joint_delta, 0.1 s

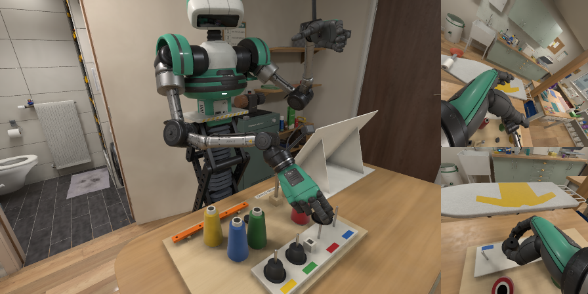R joints 27 12 -26 80 4 -55 69, 617 -104 115, 27 44 -86, 86 -51 1, 28, tips 16 23 124, 24 65 125, 7 67 125, -10 43 56, -22 42 51. L joints 41 26 -17 127 49 -73 91, 468 25 531, 16 -94 -29, -98 -18 4, 96, tips 15 12 123, 21 -106 124, 4 -106 125, -13 -107 122, -28 -104 102. Torso joints 428. Base. Camera 842 -545 464, -78 51 -36, 56 83 -5

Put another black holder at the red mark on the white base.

R499499500495499505500485t502514497i499491498m500495499r500500500l500500500 B500500500
